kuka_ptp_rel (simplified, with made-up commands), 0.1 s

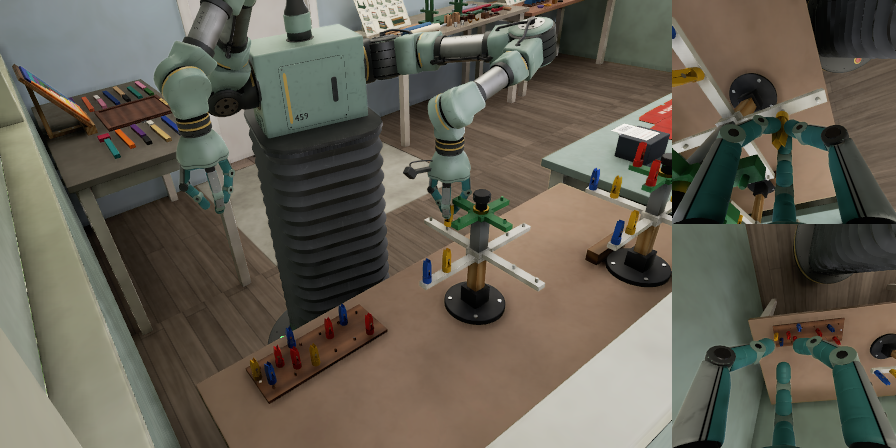R joints 151 -17 145 126 29 53 39, 369 -299 363, 0 0 -100, 37 93 0, 26, tips 0 -21 146, 18 10 146, -19 10 147. L joints 102 44 -110 122 -116 90 -106, 416 194 220, 0 0 -100, -92 -39 0, 6, tips 0 9 145, 11 -6 145, -10 -5 146. Torso joints 416. Base. Camera 1239 -299 829, -81 22 -55, 33 94 -10

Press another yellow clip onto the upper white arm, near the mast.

R: GRIP(25.8)
L: PTP_REL {A1 0.02, A2 0.13, A3 -0.18, A4 0.30, A5 -0.25, A6 -0.32, A7 -0.95}
L: GRIP(0.0)
